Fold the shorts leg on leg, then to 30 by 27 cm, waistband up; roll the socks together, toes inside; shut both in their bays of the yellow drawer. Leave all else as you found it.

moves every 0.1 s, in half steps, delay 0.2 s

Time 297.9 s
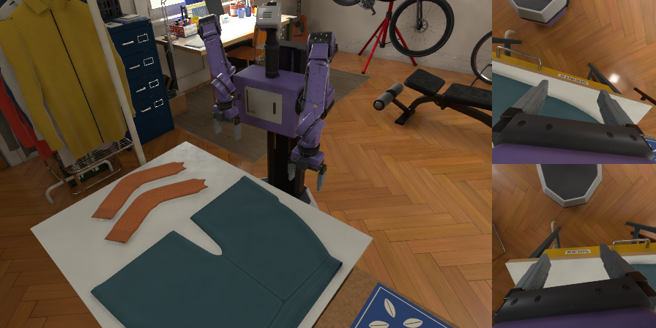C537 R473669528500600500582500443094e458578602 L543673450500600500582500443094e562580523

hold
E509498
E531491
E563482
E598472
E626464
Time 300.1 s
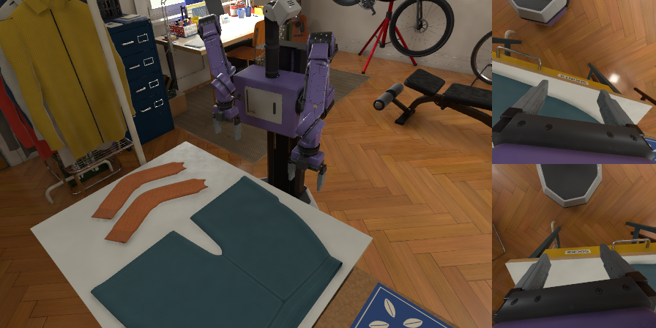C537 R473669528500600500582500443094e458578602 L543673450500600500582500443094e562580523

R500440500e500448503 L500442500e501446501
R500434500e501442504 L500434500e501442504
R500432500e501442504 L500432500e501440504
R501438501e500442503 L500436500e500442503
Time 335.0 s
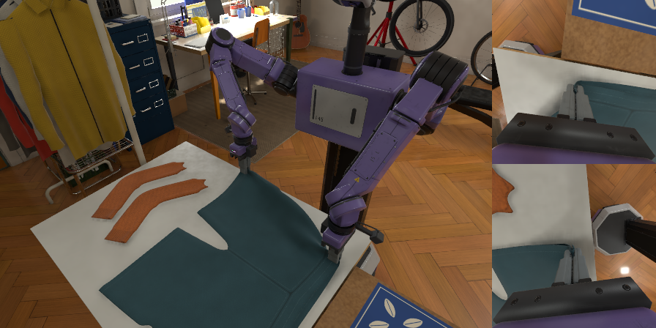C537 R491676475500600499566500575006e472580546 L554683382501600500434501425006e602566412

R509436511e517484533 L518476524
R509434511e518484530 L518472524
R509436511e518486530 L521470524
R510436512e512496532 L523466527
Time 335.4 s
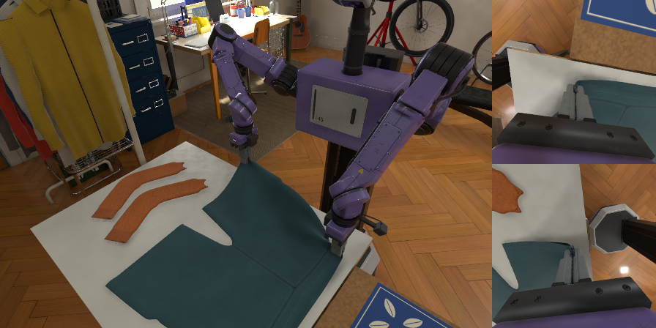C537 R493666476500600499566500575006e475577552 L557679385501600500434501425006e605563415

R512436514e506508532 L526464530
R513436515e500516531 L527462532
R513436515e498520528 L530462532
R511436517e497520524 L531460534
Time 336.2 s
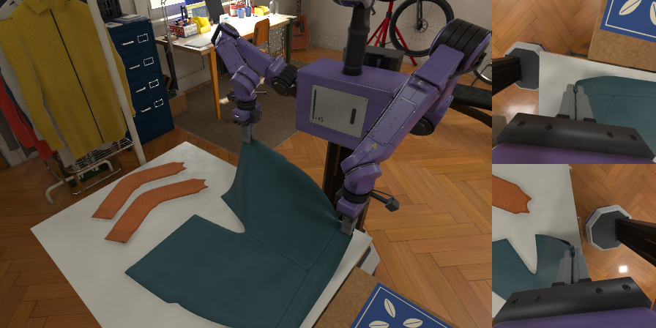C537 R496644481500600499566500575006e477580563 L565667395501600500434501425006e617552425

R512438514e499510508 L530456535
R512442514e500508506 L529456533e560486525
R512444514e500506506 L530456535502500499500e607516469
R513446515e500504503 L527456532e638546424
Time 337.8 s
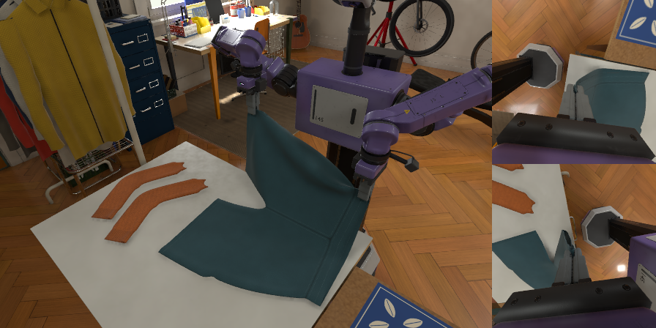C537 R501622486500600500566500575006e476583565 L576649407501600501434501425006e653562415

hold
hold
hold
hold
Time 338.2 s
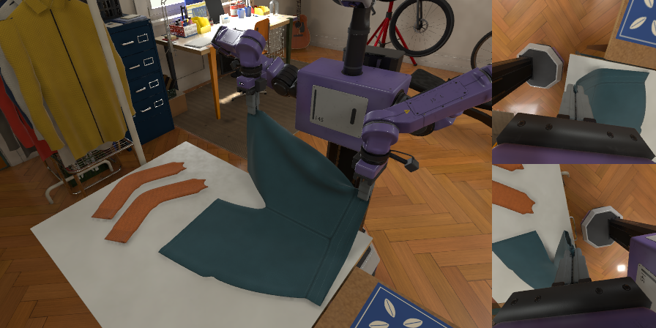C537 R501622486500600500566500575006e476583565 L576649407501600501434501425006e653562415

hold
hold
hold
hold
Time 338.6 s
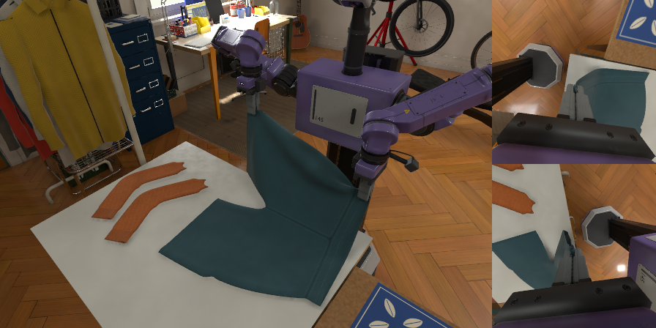C537 R501622486500600500566500575006e476583565 L576649407501600501434501425006e653562415

R500494500 L500496500
R500490500e498498494 L501490502e507506496
R502482499e498498491 L501484502e512510492
R504476499e497496490 L501478502e518516490
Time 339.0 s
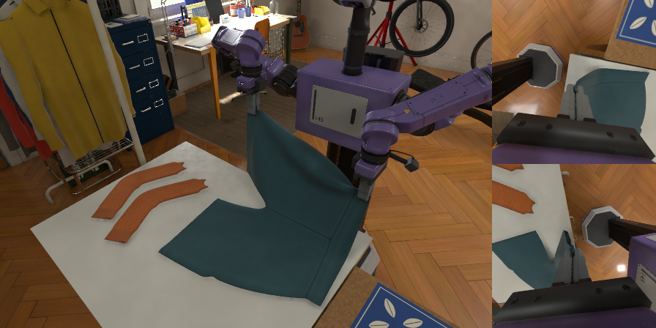C537 R501621486500600500566500575006e476583565 L576649407501600501434501425006e653563415

R504470499500502500500e499494490 L501474502498500501500e519518489
R503468497e501492489 L501470504e518518490
R503468497e501490489 L501470504e516518491
R503470497e501490489 L501472504e513514494
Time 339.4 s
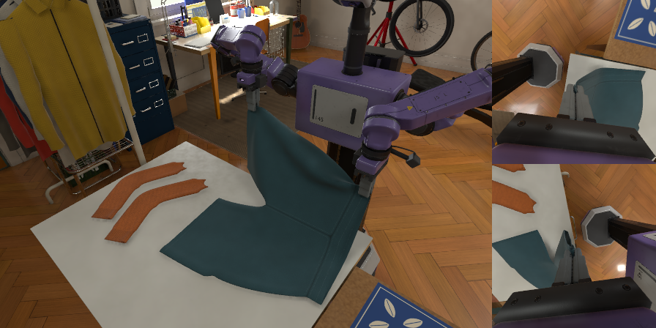C537 R502617486500600500566500575006e476582563 L576645408500600500434500425006e656565414

R503474497501500502500e502490490 L501478504e510512494
R502478499 L500482503e507508496
hold
hold
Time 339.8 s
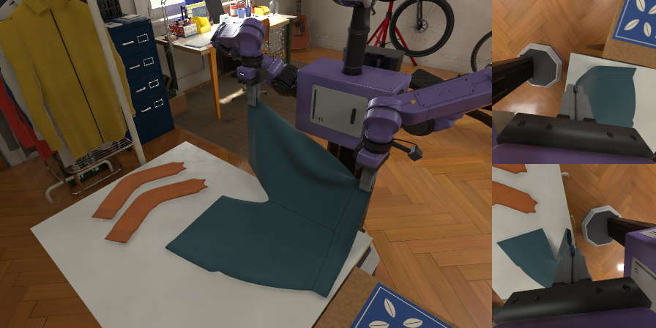C537 R502613485500600500567500575006e476580562 L576641408500600500434500425006e658567413

hold
R501498502 L501498502
hold
hold
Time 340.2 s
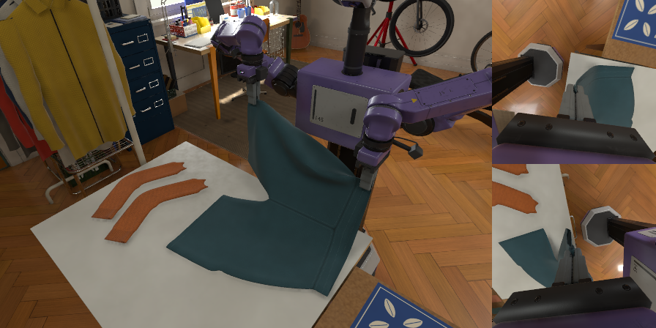C537 R502612485500600500567500575006e476580562 L576641408500600500434500425006e658568413

hold
R500500500
hold
B505500500
B518500500
B534500500
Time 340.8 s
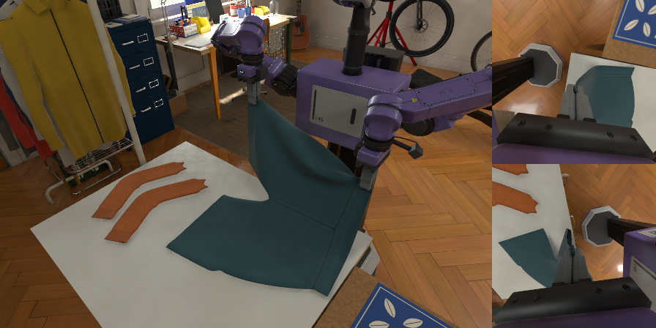C537 R502612485500600500567500575006e476580561 L576641408500600500434500425006e658568412

B547500500
B553500500
B553500500
B545500500
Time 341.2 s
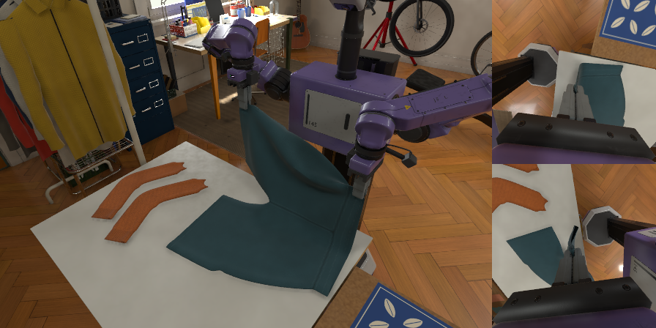C537 R490612471500600500567500575006e465580548 L565641395500600500434500425006e647568399

B531500500
B514500500
L505496506
hold
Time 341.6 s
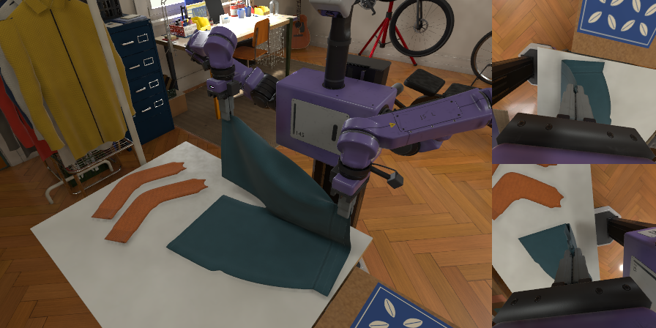C537 R481612460500600501567499575006e456580538 L555641384501600500434501425006e638568389

hold
hold
hold
hold
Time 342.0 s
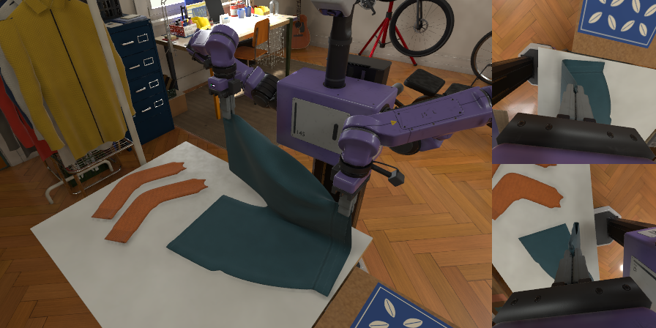C537 R482612462500600500567500575006e456580538 L556641385500600500434500425006e638567389

hold
hold
hold
hold
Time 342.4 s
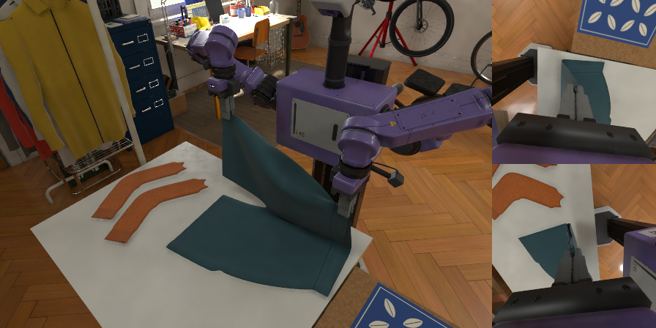C537 R482612462500600500567500575006e456580538 L556641385500600500434500425006e638567389

hold
hold
hold
hold
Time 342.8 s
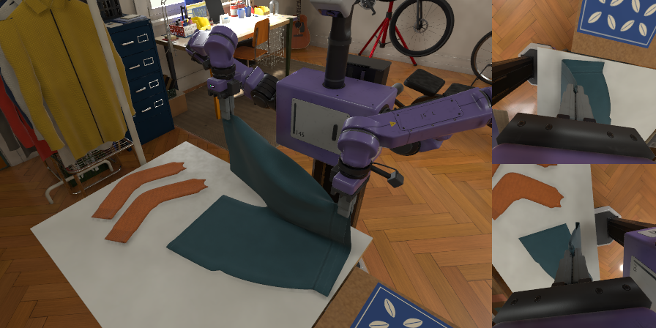C537 R482612461500600500567500575006e456580538 L556641385500600500434500425006e638567389

hold
hold
hold
hold
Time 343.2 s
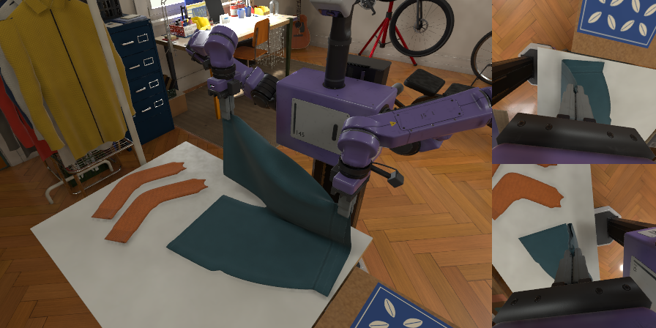C537 R482612461500600500567500575006e456580538 L556641385500600500434500425006e638567389

hold
hold
hold
hold
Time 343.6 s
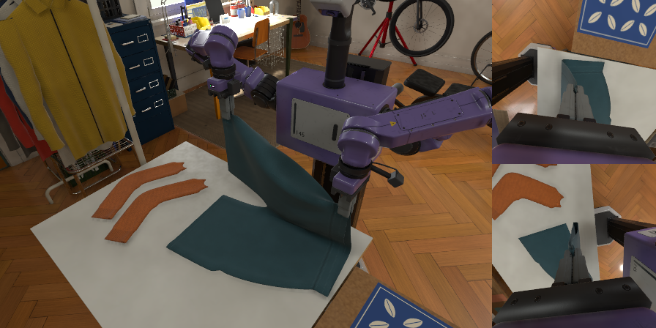C537 R482612461500600500567500575006e456580538 L556641385500600500434500425006e638567389

hold
hold
hold
hold
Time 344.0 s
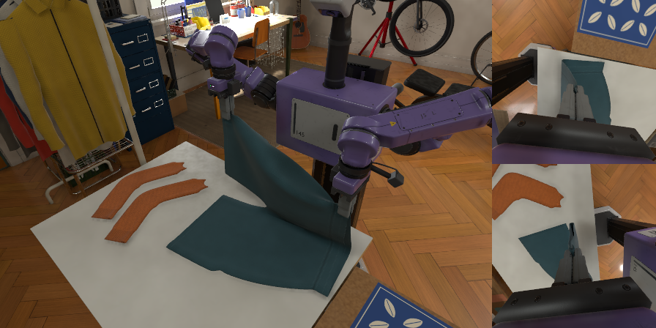C537 R482612461500600500567500575006e456580538 L556641385500600500434500425006e638567389

hold
hold
hold
hold
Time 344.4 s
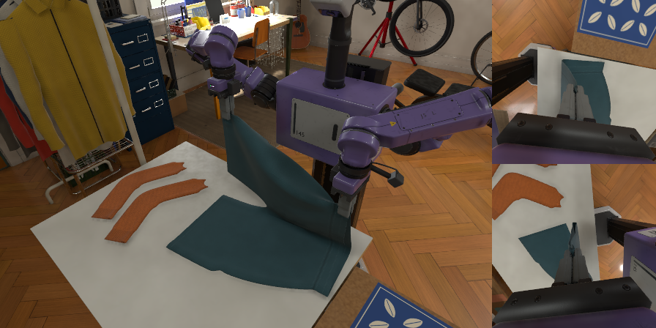C537 R482612461500600500567500575006e456580538 L556641385500600500434500425006e638567389

hold
hold
hold
hold
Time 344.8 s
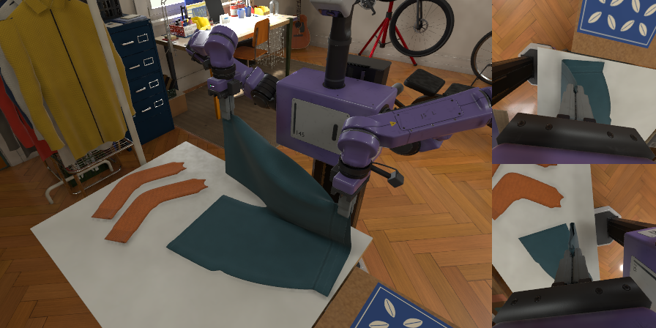C537 R482612461500600500567500575006e456580538 L556641385500600500434500425006e638567389

hold
hold
R494502492502500499500 L499502498502500499500
R489506483 L498504494503500497500e491508487
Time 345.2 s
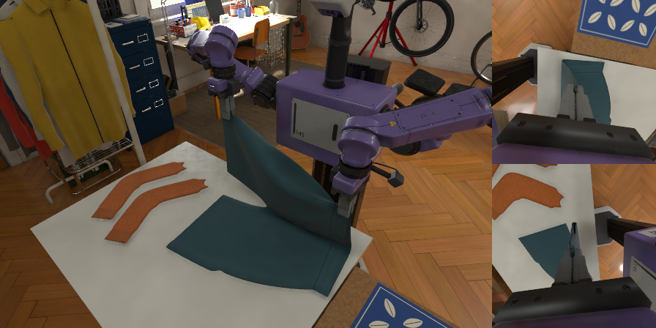C537 R482612461500600500567500575006e456580538 L556641385500600500434500425006e638567389

R480510470505498496500 L495508491506498495500e485512479
R472514461506498495500 L494510487509498492500e479514473
R465518453508498494500 L493514485511498491500e474514472
R461522449506498492500 L491516484512498490500e469512473
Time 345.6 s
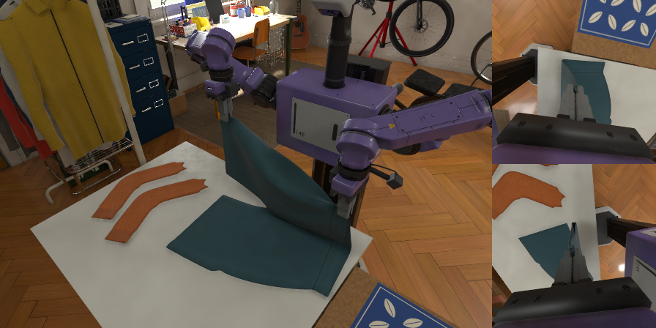C537 R479613458501600502566497575006e455579534 L555642384503600503434504425006e636569386

R460526447506498492500 L491518484512498490500e466508476
R460528447505498493500 L491518484512498490500e465504480
R462530446506498495500 L491518484512498490500e463502484
R463530447506498495500 L491520484512498490500e463502484
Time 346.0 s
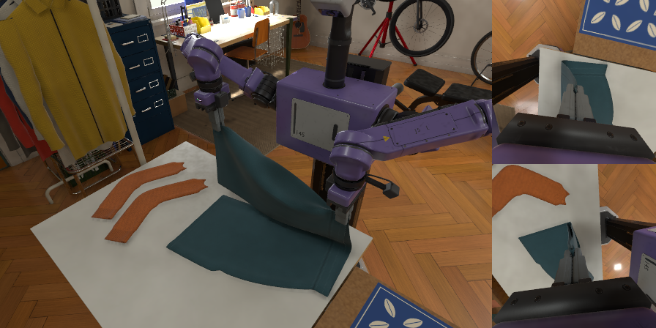C537 R473617450506600507565491575006e453579527 L554644381508599509435512425006e631570383

R463532447506498495500 L493520482509498489500
R461534449505498493500 L493520482509498489500
R463536450505498493500 L491522484508498491500
R463538450505498493500 L493522485511498491500
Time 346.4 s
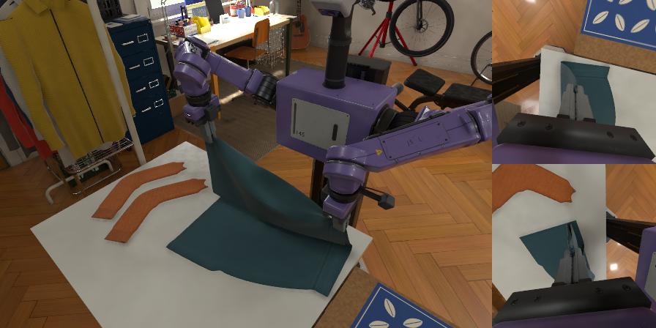C537 R468621442508599510564487576006e452579520 L553647379513598515437520425006e626570381

R463540450505498496500 L493524485509498492500
R466542450505498496500 L493524485509498492500
R464544452505498496500e493524446 L493524485509498492500
R465546453506498495500 L493526485509498489500
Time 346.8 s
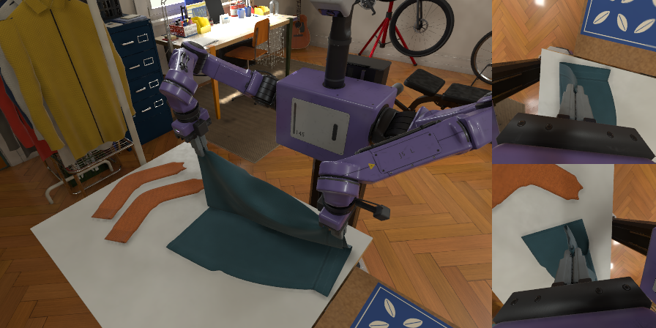C537 R461628434512598514562482576006e451581510 L551651376518596521439528426006e620571378

R467548455506498495500 L493526485508498491500
R468548456503498495500 L491528487509498492500
R469550458503498495500 L494528487509498492500
R471550459503498495500 L494530487509498492500
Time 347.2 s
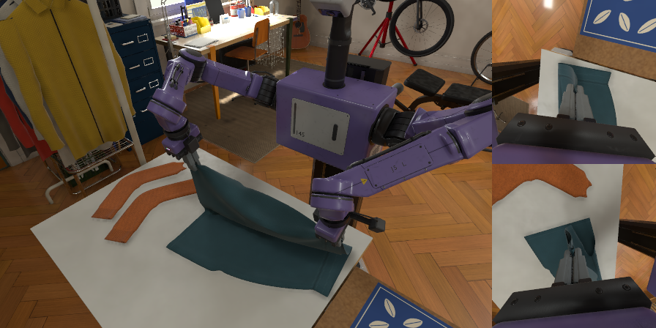C537 R456636426515597517561477576006e450585501 L550655374523594526441534427006e614573376

R471552459505498496500 L494530487508498491500
R471554459505498496500 L494534487506498492500
R471556459505498496500 L492534488506498492500
R472558461505500496500e505544448 L494536490508498494500
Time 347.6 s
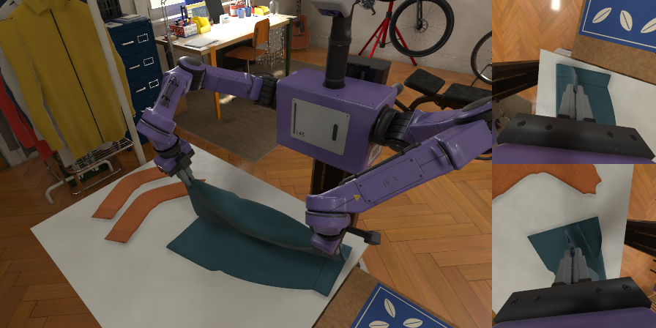C537 R451644420518596520559473576006e451590492 L549660371527591530444541428006e608576374

R473560465505500496500 L494536490508500494500
R474562467505498496500 L495538491509500492500
R477562470505498496500 L495538491508500494500
R479562473 L495538491506498492500
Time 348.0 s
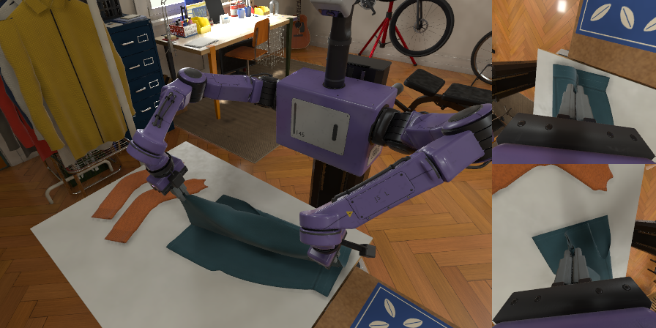C537 R447652415520595523558470575006e451595486 L548665370530589534446545429006e605578372

R482564476502500496500 L496538493505498493500
R483564477502500496500 L496538493505498493500
R485566479 L498538494506498495500e478532487
R485568479503498497500 L498540494506500495500e478534487
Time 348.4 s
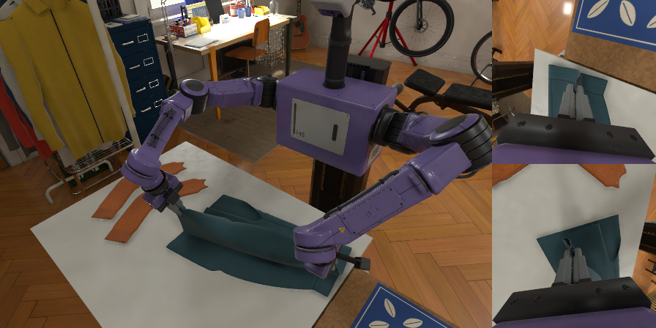C537 R444663410523594525557467575007e454603477 L547672368534586538449550430006e598583370

R486570480 L498540494506500495500
R487572482503498497500 L498540494505500496500
R490570485 L499540496505498496500
R491566489503500497500 L499538496505498496500
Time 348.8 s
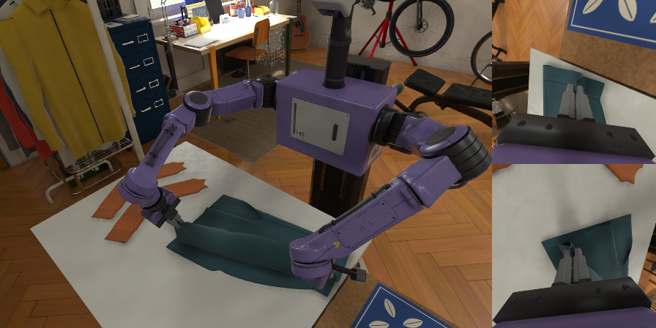C537 R442673407524593527556465575007e456608471 L547677368536584540450554432006e595587369

R492556491 L500532497
R495544494 L499526498502500496500
R496528495
L500508500
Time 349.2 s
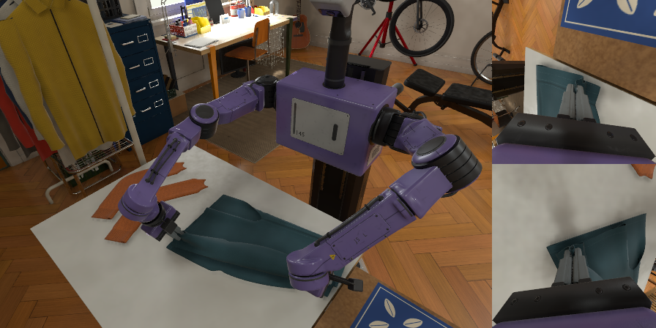C537 R440683405525593528555462575007e461616465 L546683367537582543452557433006e592591368

hold
hold
R500500500
hold
R501498502
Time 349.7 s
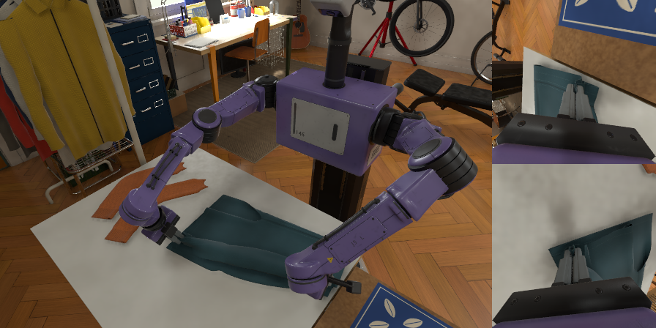C537 R440685405525593528555463575007e463619463 L546685367538582543452557433006e591593368

R502488506 L503494503498500501500
R508476512498498501500 L505488506497500503500
R514460520495498504500e452458552 L509478511494500505500
R521444527494498505500e445450571 L512470514492500506500
R524432535492500506500e446442575 L514464520491500508500
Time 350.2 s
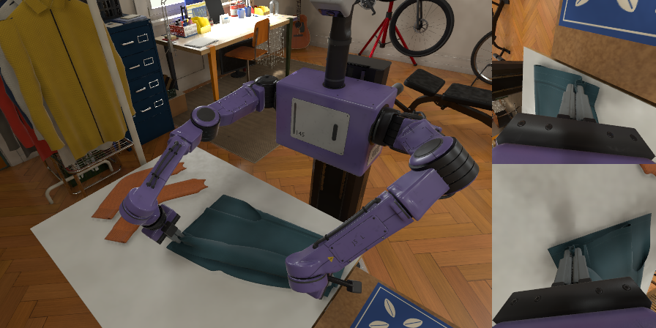C537 R440684405525593528555463575007e461617465 L547684367538582542452556433006e591592368

R528424539492500506500 L515462521491500511500
R531422542492500506500 L517460523491502511500
R532424544492500506500 L518460524489502509500
R533424545492500506500 L519460526489500509500
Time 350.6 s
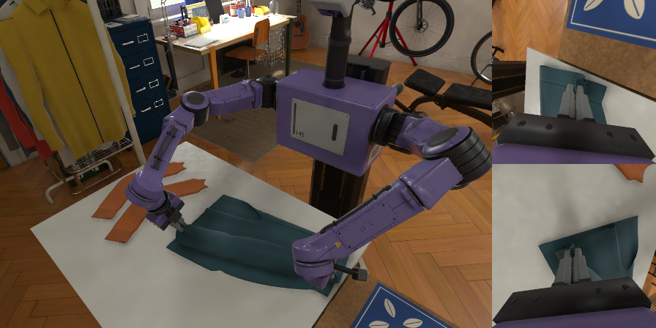C537 R444673411521595524556468577006e452606479 L549678370533586538450550430006e600585369

R532426546494500505500 L521460527489500509500
R533426548494500505500e485458571 L522460529488500510500e558472516
R534426550494500505500 L522458529488500510500
R534428550492500506500 L522458529488500510500
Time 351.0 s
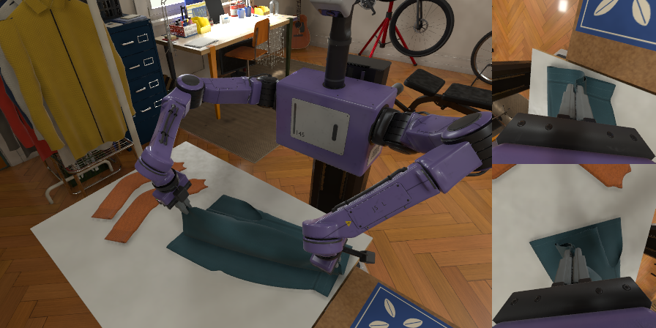C537 R449662417517597520557474578006e448597491 L552672374528590532447543427006e608579372

R536428551492500506500 L522458531488500510500
R537428553492500506500 L523458533488500510500
R537430553494500505500 L524458535486500512500
R538432554494500505500 L527460535486500512500
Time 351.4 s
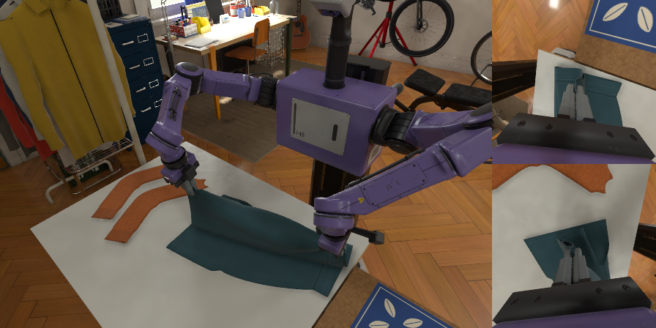C537 R454651425513598515558480579006e447592502 L555666379523594526444534424006e618575375

R540434556494500505500 L527460535486500512500
R539436558492500506500e505480567 L526462536488500510500e565496526
R539438558492500506500e506486566 L526464536488500510500e567510519
R541442560492500506500 L527468538488502510500e570524511
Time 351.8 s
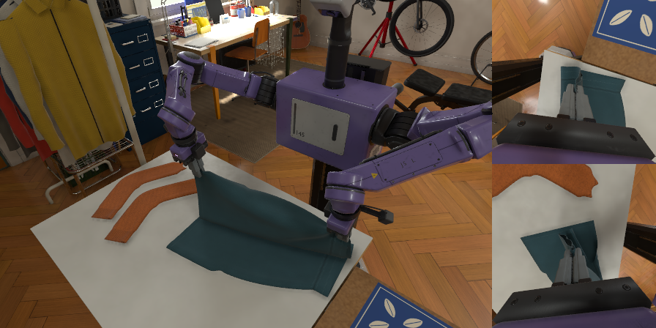C537 R460640433510599511559485580006e448587512 L559659384516597519443525422006e628573380

R541446560494500505500 L527470538488502510500e569536507
R545450562494500505500 L530474538488500510500e568544505
R546452563494498505500 L530474538489500509500e564552504
R547454568494498505500 L528476539489500509500e558554503
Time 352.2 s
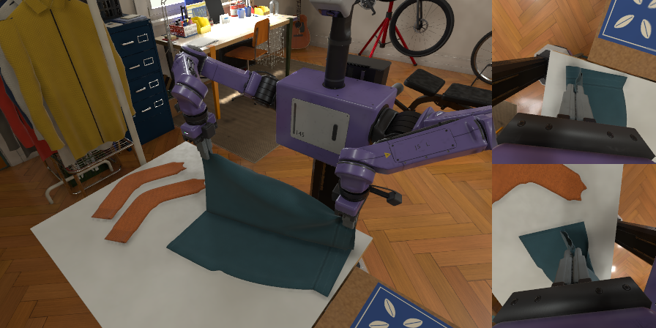C537 R466631443506600507559491580006e449585523 L563654390510599512441516421006e639577381

R546460566495500507500 L523480530491500508500e542542503
R533470548 L514488520e525524502
Le510508502
R508494509500500500500
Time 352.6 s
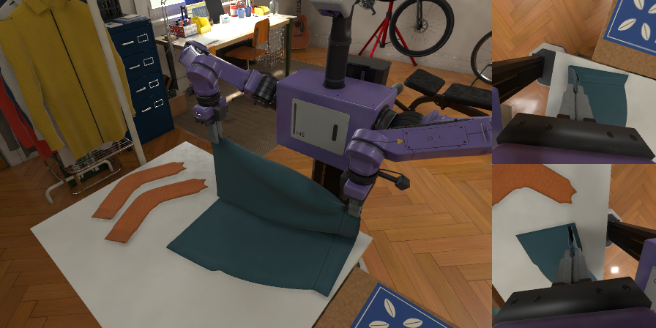C537 R474625453503600503559496580006e451585532 L567651395505600506440508420006e648584382

R501498502
hold
hold
hold
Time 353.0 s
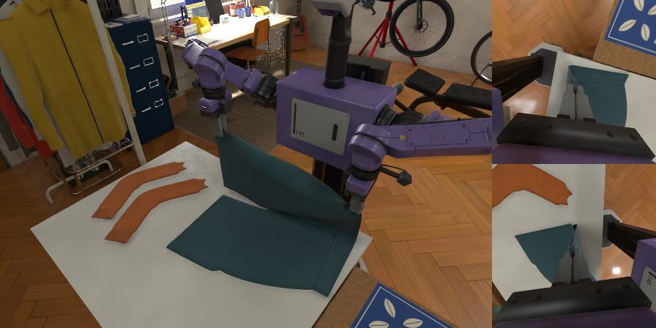C537 R475623455502600502559497580006e452585533 L568650396504600506440507420006e648585382

hold
hold
hold
hold
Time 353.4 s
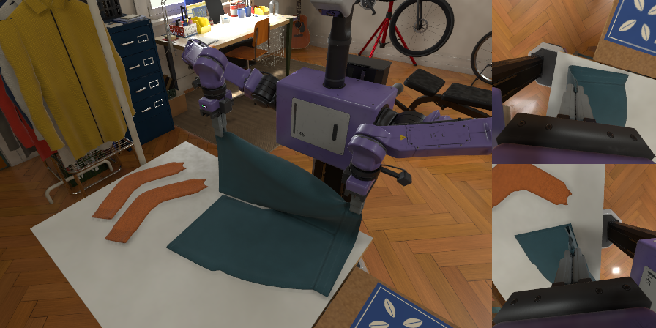C537 R475623455502600502559497580006e452585533 L568650396505600506440507420006e648585382

hold
hold
hold
hold
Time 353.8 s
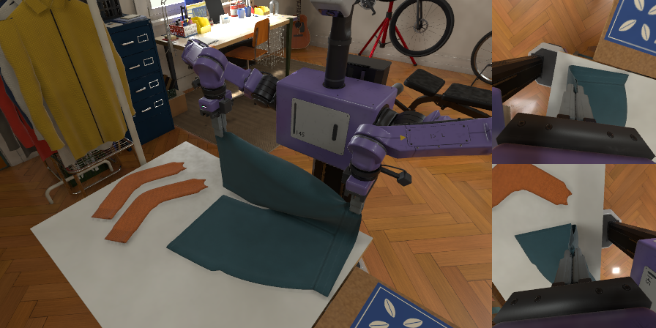C537 R475623455502600502559497580006e452585533 L568650396505600506440507420006e648585382

hold
hold
hold
hold
